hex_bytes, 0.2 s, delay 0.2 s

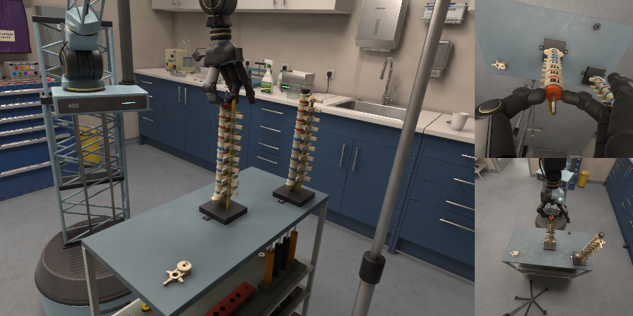R -24 193 931, 12 99 -7, 56 -1 83, 23, tips 0 -25 158, 30 100 174, 0 22 160, -30 100 174. Camera 557, 2 36 93, 100 -6 0

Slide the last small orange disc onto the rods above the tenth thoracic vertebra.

8007FF80A800800800D5E8007E080780080080080083380D800800800
